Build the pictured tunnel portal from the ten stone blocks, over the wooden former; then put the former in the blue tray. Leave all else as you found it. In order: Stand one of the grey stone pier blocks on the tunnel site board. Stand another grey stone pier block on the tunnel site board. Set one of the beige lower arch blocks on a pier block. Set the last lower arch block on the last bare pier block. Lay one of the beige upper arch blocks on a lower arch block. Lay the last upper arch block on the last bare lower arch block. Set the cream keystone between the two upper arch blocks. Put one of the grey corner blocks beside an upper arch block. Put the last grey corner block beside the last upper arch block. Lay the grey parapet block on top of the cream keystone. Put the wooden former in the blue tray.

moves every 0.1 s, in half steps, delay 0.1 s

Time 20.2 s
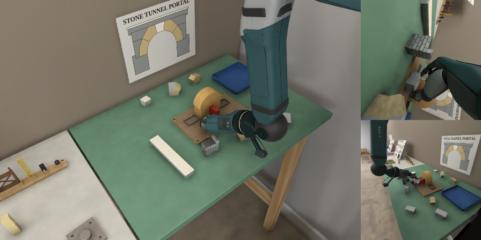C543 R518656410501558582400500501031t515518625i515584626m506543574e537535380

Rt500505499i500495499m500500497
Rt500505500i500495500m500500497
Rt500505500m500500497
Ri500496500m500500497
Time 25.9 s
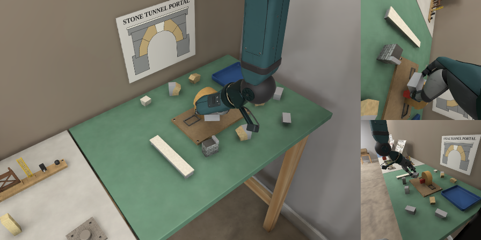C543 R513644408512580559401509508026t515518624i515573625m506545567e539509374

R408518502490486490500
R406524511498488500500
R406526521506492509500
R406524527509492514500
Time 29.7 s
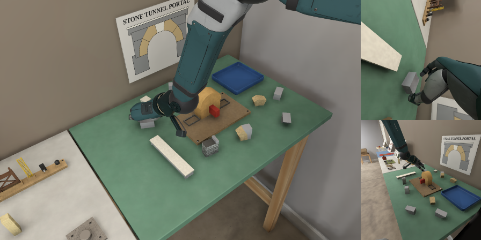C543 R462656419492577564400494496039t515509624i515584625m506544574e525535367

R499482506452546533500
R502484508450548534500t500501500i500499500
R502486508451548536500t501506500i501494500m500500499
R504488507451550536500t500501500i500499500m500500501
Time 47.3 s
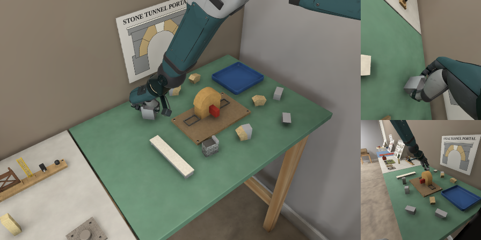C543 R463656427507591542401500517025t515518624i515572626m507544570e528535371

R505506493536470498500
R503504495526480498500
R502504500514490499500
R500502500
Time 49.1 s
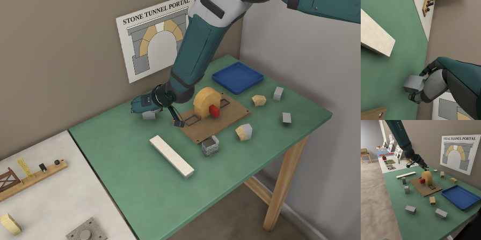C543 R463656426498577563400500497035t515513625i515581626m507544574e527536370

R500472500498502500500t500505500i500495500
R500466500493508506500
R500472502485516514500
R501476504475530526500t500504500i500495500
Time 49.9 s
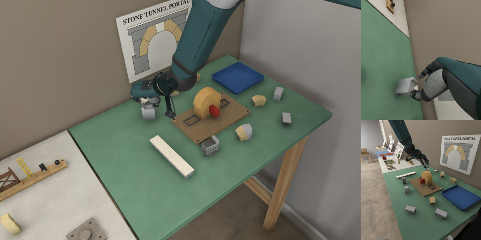C543 R463647426493590543406479528021t515521624i515570625m507544573e529528371

R503484505453550547500i499507501
R506486507453550547500
R508488506454550549500
R507488505454548549500
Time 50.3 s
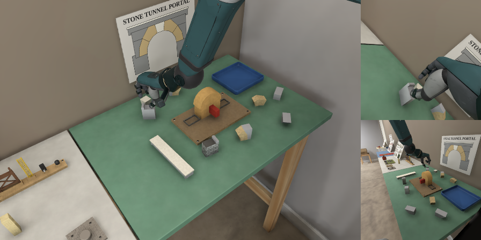C543 R463644426472594517434468568022t515521625i515573625m507544575e531526373

R509490504454546549500
R509490504454546549500
R509494504454544549500
R510502506459538546500
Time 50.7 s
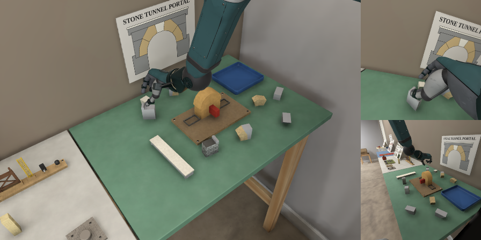C543 R464641427443582501473479594023t515521625i515573625m507544575e532527374

R508514506468532538500
R505522503481520523500
R502524502490508510500
R502514502
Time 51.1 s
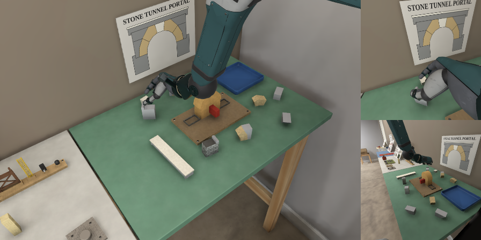C543 R464643427423564499498499600023t515521625i515573625m507544575e533531376

hold
hold
R500500500500500500500
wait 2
R500510500500500502500
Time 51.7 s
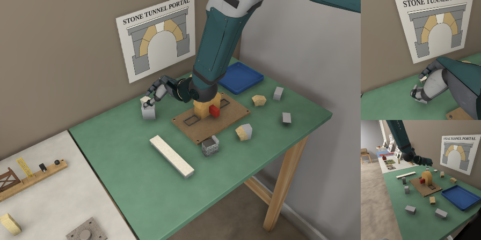C543 R465645428422563499499500600023t515521625i515573625m507544575e532533376

R500522502501502504500
R500536502
R502544500t500506500i500495500
R502538500
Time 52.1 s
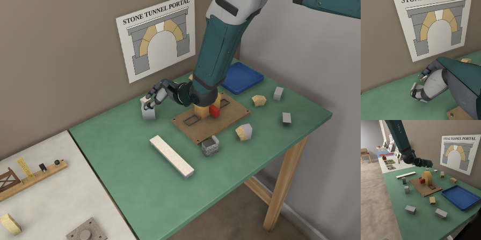C543 R464649428421561500500500600023t515521625i515573625m507544575e532538376

R500526500t500506500
R500512502t500505500i500495500
Rt500505500i500495500
Rt500505500i500495500
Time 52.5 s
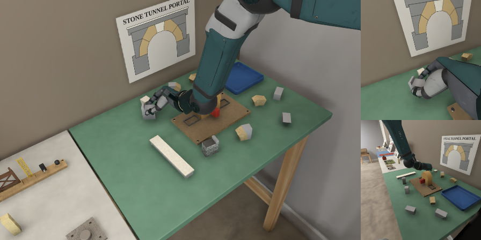C543 R464655428421561500500500600014t515527625i515568625m507544575e532544376

R500500500t499500500i500495500
Rt500503499i501497499m500500499
Rt500504499i501496499m500500497
Rt500508498i500496499
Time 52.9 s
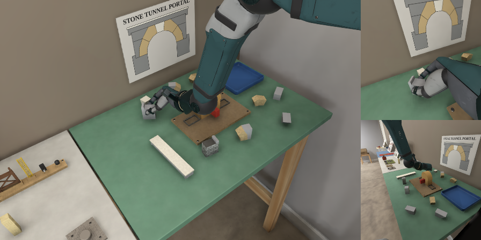C543 R465655428421561500500500600011t515528625i515564626m507544574e532544376

R500498500500496492500m500500497
R498498500500492482500t500506499m500500497
R494496501502484465500i501495499m500500497
R492494502505474452500
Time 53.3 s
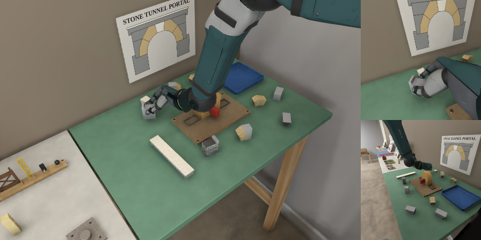C543 R464655428425566498497500600010t515530624i515565626m507544571e532542376

R490494502509464447500
R490494502510458446500
R490494500515452449500
R489496498518448453500
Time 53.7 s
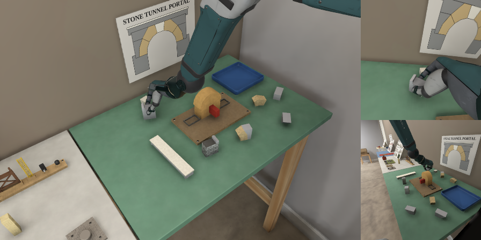C543 R464655428455588488473499596010t516530625i515565626m507544569e532535376

R491498498519448459500
R493498497521450465500
R495498497517460476500
R496500499513474485500
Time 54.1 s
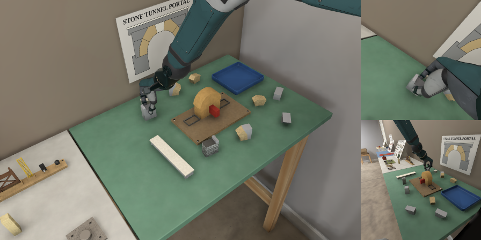C543 R463655428488599491440500580010t515530625i515565626m507544569e531534374

R498504498
R500506498502496498500
R500510498
hold
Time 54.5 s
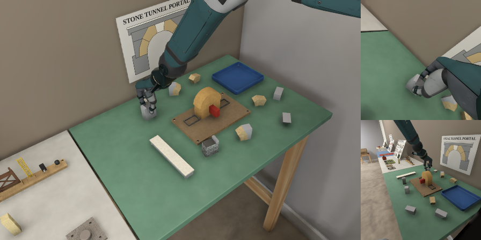C543 R463655428496600496431500572010t515530625i515565626m507544569e531535374

R502494500
R508476498
R523468493500502502500
R546470486500502500500
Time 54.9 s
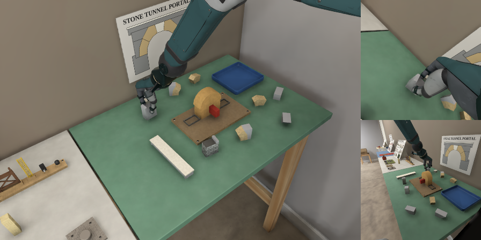C543 R464653428496600496430500572010t515530625i515565626m507544569e531533374

R573474477502502498500
R592478473502504498500
R604482470503504497500
R602486471503504497500t501505499
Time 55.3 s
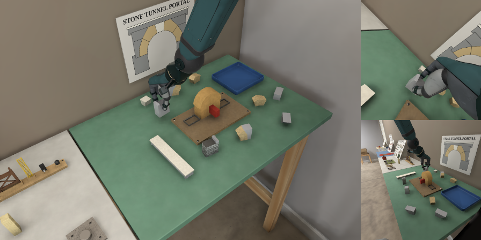C543 R478648423496600498432499573010t515530625i515565626m507544569e535520375

R586490474501504496500
R562498482499504496500
R537506492
R516512496
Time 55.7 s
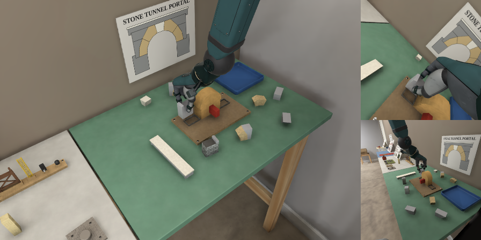C543 R495646418498600499434499575010t515530625i515565626m507544569e540511376

hold
hold
hold
hold
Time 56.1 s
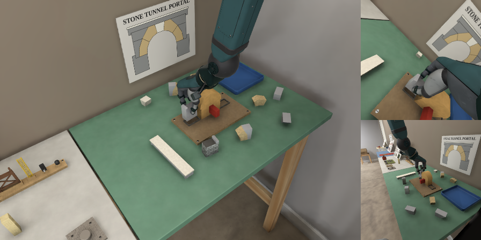C543 R497647417499600499434500575010t515530625i515565626m507544569e540512376

hold
hold
R502500500
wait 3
R503502503500502500500
R507506505498504500500
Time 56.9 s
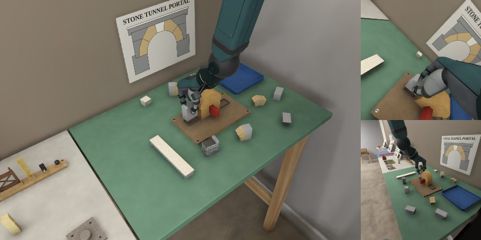C543 R498647418499600499434500575010t515530625i515565626m507544569e540512376

R507508505498504500500
R507508503
R502510502500502500500
R502510500
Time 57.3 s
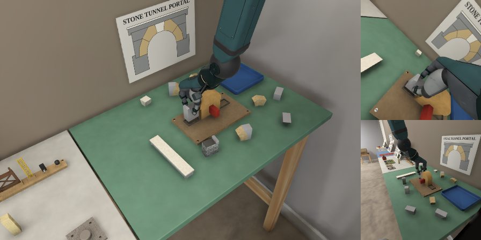C543 R499649418498600498436500577010t515530625i515565626m507544569e541513377

R500510500
R500508502t502505499i500495499
R500508502
R500508500
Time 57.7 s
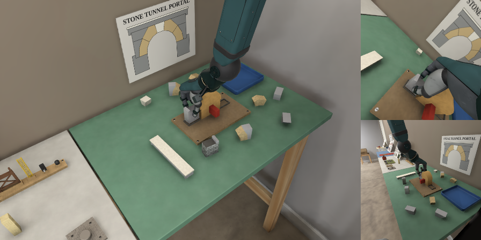C543 R499651418498600498436500577010t516530625i515565626m507544569e540515378

R502508500
R502510500
hold
hold
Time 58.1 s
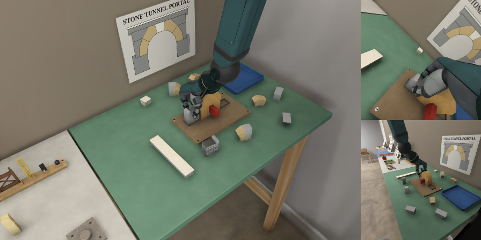C543 R499653419498600498436500577010t516530625i515565626m507544569e540517378

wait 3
Rt500503499i500497499
Rt499500500i500499500
Rt500498500i500502500
Rt500496500i500504500
Rt500491500i500509500m500500501
Rm500500502
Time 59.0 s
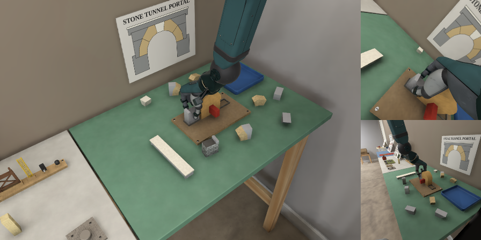C543 R499653419498600498436500577014t516527625i515568626m507544569e540517378

Rt499495500i500504500
Rm499500504
Rt499500499i500499499
hold
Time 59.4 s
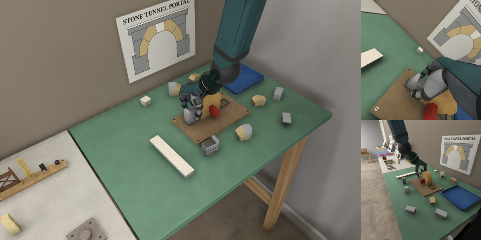C543 R499653419498600498436500577023t515521625i515573626m506544572e540517379

Rt500501500i500499500m500500502
hold
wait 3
R500486500
R500472498t500499500i500501500
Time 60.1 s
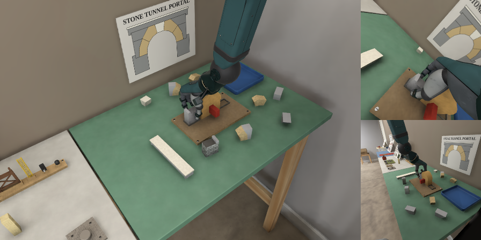C543 R499653419498600498436500577022t515522625i515573626m506544574e540517379

R504452491498504500500
R509442477495508503500
R522450452489514507500
R531468427483518508500
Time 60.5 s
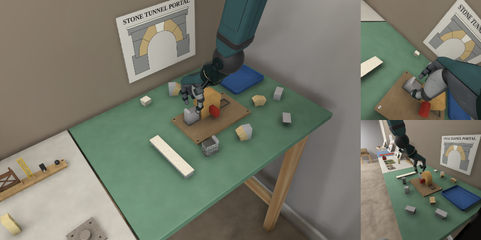C543 R500643415496600496439501580023t515521625i515574626m506544574e542508376

R541488407479524509500
R545504398478526511500
R541512407481520508500
R530516426487512505500
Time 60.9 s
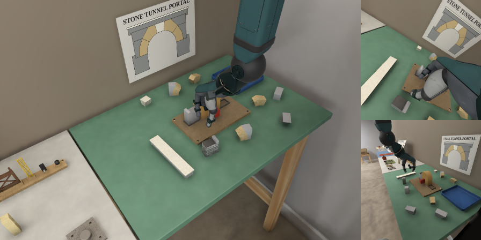C543 R509641395487598483453509588023t515521625i515574626m506544574e542501371

R517518455492506502500
R507518478
R502512491
hold
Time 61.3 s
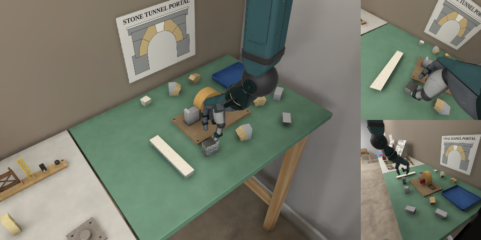C543 R512644387485597479457512589023t515521625i515574626m506544574e540502370

hold
hold
R500510500
R500522500500498500500
R500534500
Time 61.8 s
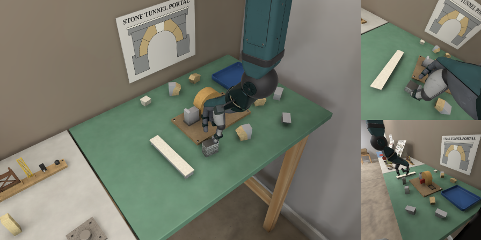C543 R512646387485597479456512589023t515521625i515574626m506544574e539503370

R498540502t500506500i500494500
R500538500
R500526500t500506500i500494500
R502512500t500505500i500493500
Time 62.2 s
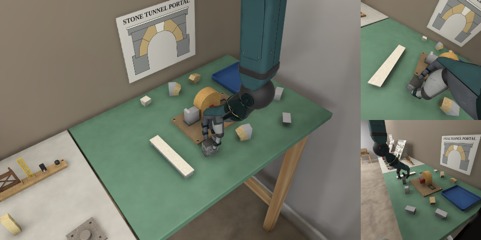C543 R512653387485597479456512589016t515525625i515569626m506544574e537511373

Rt500505500i500494500
R500500502t500505500i500493500
Rt500502499i500496499
R500500500500500500500t500504498i500494498m500500498
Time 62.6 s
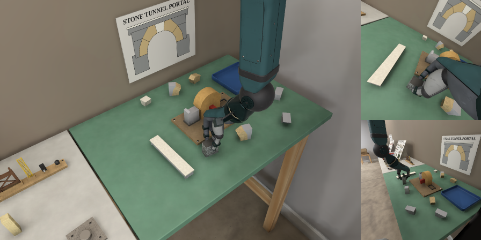C543 R512654387485597479456512589011t515528625i515565626m506544574e537512373

Ri501495498m500500497
R500500500500498500500
R500500500503492497500m500500497
R498500498506484492500
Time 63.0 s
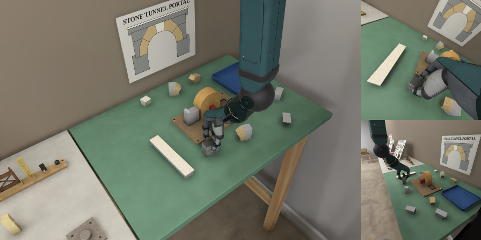C543 R512654387486597480455512589011t515528624i515564626m506544572e537512373

R496500499509468484500i500496499m500500497
R493500497514454478500
R493500495519446477500
R494500493522442479500
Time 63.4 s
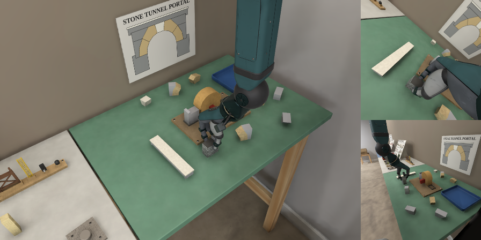C543 R512654387502599487435512575011t515528624i515564625m506544569e536511372

R496500493524442480500
R496500493523446483500
R496500493518460488500
R499502496511476493500
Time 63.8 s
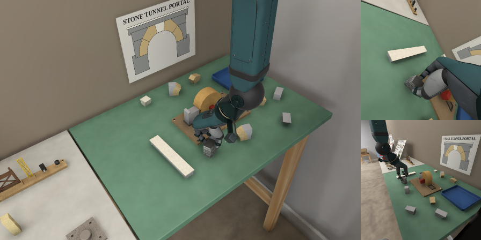C543 R512654387517598507412512546011t515528624i515564625m506544569e534511369

R500504498505488497500
R500508498
R500510498
hold
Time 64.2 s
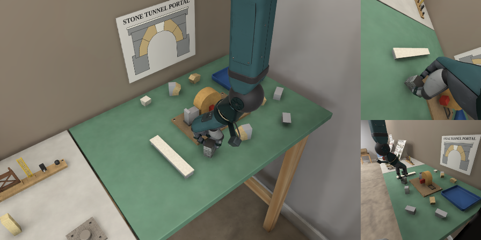C543 R512655386518597513409512539011t515528624i515564625m506544569e533511369

R500488500
R503464503500502502500
R506444519503506505500
R513432540506512509500
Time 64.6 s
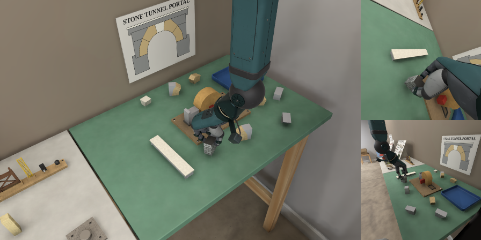C543 R512651387518598513409511540011t515528624i515564625m506544569e534509368

R524430570512520516500
R532432595519524520500
R535434609519526520500
R538434614516528517500
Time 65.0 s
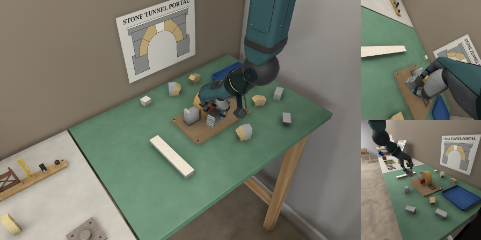C543 R516636403508597521416496554011t515528624i515564625m506544569e544499371

R537438619508528510500
R537448619498526502500
R533470609491522496500
R527494594488518494500
